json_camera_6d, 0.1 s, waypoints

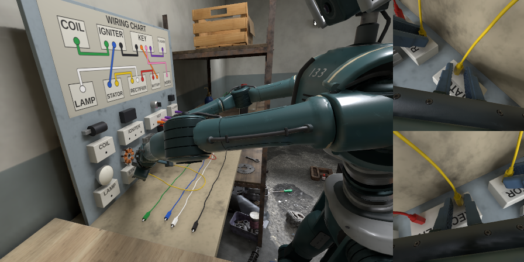R -194 129 904, -55 80 24, -31 6 -95, 22. L -225 166 806, -36 46 81, -21 81 -55, 22. Base. Camera 471, -6 -94 -32
{"right": {"position": [-0.194, 0.129, 0.904], "rotation": [0.772, 0.598, -0.217, -0.315, 0.062, -0.947], "gripper": 0.022}, "left": {"position": [-0.225, 0.166, 0.806], "rotation": [0.910, 0.368, 0.192, -0.211, 0.807, -0.552], "gripper": 0.022}, "base": [0.000, 0.000, 0.000]}

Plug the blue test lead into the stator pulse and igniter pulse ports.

{"right": {"position": [-0.186, 0.119, 0.900], "rotation": [0.770, 0.598, -0.222, -0.319, 0.059, -0.946], "gripper": 0.022}, "left": {"position": [-0.220, 0.161, 0.795], "rotation": [0.909, 0.367, 0.196, -0.206, 0.806, -0.554], "gripper": 0.022}, "base": [0.000, 0.000, 0.000]}
